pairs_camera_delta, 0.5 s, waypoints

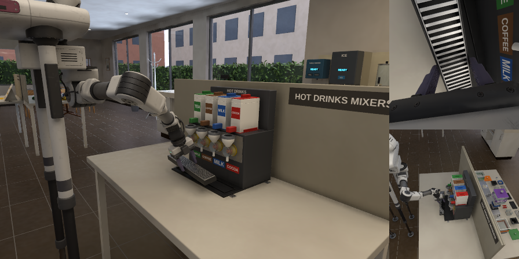R -29 166 1230, 32 86 41, 80 -47 37, 61. Base. Camera 1246, 0 -98 -21

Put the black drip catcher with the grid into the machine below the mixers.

position x=+38 y=+24 z=-7 rotation rx=-0.6 ry=-5.5 rz=-3.0 grip=-4 | base forward=+0 left=+0 turn_left=+0.0
